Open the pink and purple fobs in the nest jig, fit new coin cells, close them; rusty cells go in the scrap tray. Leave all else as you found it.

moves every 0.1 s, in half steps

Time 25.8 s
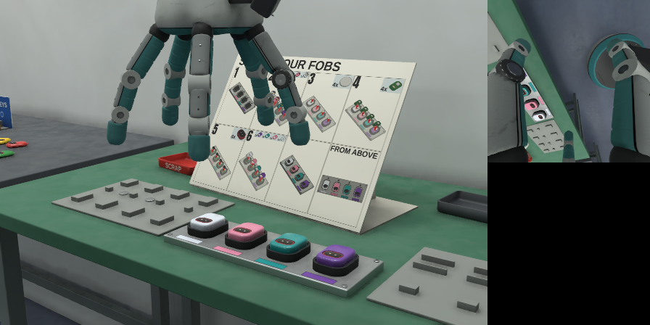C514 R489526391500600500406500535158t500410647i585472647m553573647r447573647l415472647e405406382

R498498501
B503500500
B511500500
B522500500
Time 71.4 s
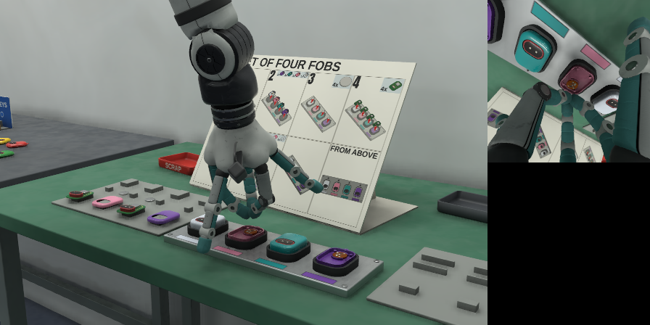C514 R499572459515597521442491581000t500493640i606465635m506504643r494504643l396466637e440423435

R499510498t500501500i494502504m496498498r504498498l502500501
R497506499t500501500i494502504m496499498r503499498
Rt500492506i511496491m502507504r497507504l488496491
Rt500493505i512496490
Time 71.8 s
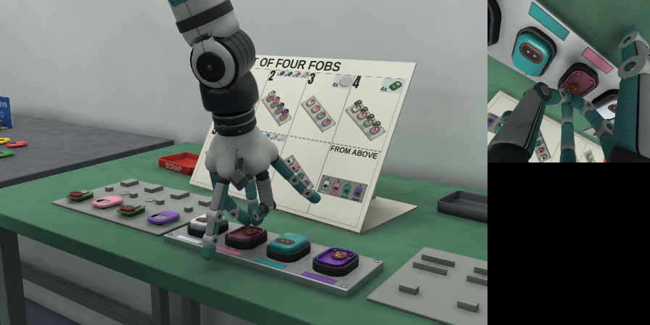C514 R500574459515597521442492581002t500491643i602467638m507506644r493506644l401467641e441425435

Ri511497491
Rt500498501
Rl496499497
R496498501r500501500l496499496
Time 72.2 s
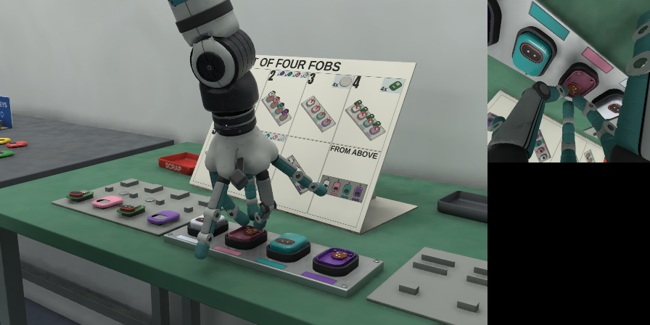C514 R500574459515597521442492581012t500486647i613464629m508511647r491511647l391464633e441424435

hold
R496496501
hold
R497498499l499500499
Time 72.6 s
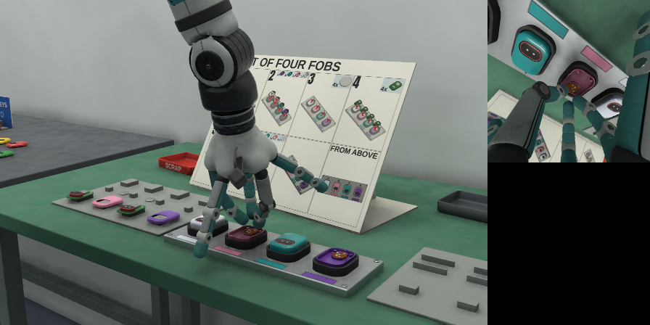C514 R499574459515597521442492581013t500485647i613464629m508511647r491512647l388464630e441424435

hold
R497502499
R497508499
R497510499
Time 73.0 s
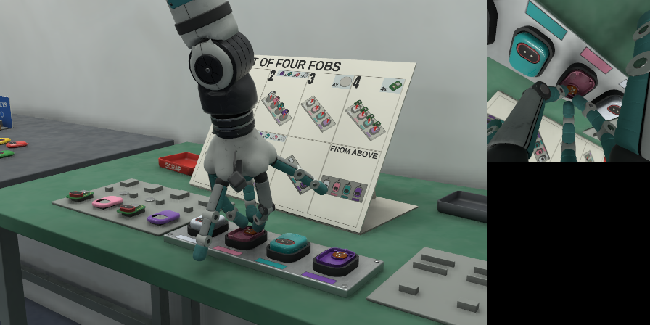C514 R499575459515597521442492581013t500485647i613464629m508511647r491512647l387464629e442425435

R497510499
R497506499
hold
Rm502502501
hold
Rm503502501
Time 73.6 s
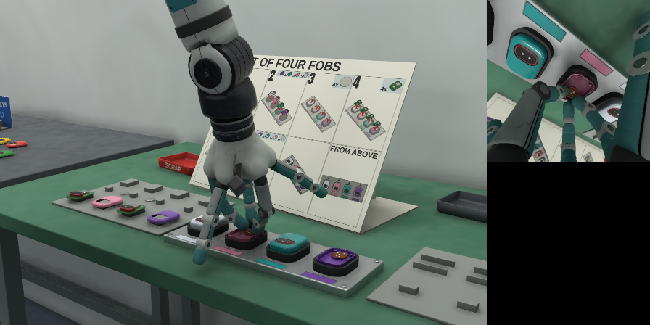C514 R499576459515597521442492581012t500486647i613464629m507511646r491512647l387464629e442426435

Rt500503500m499498501r502497500
Rt500505500m499497501r503496500
Rm500499501r504496500
Rt500505500m502501500r501499499
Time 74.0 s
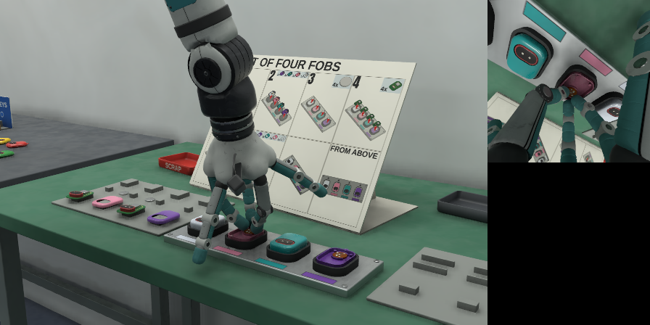C514 R499576459515597521442492581008t500488647i613464629m506510647r492510648l387464629e442426435

R500502500t500503498i499500501m499497498r503496497l501500501
R498500501t500503497i495501505m498496498l503501503
R499494503i494502505l505501504
R498488501l506502505
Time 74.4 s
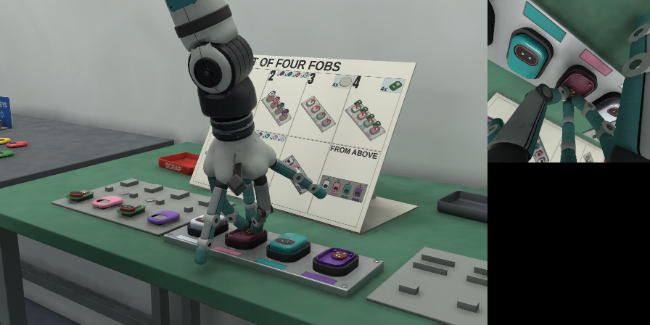C514 R499576459515597521442492581009t500489647i610464631m507510647r492510648l389464631e442425435

R498482501i496501503l506502505
R497476499i495501504
R497478499l504501503
hold
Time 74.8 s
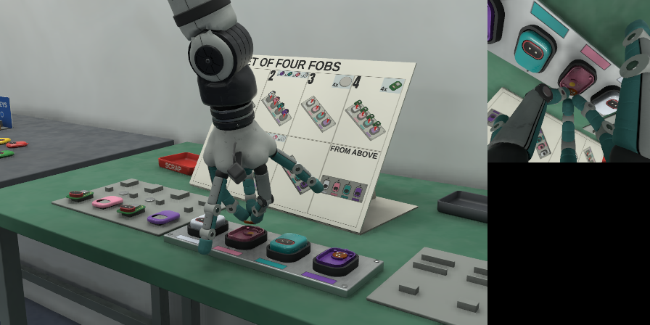C514 R499572459515597521442492581006t500489646i604466637m508511647r494507646l396466636e440423435

hold
Rl502501501
hold
R498492501
R495482504
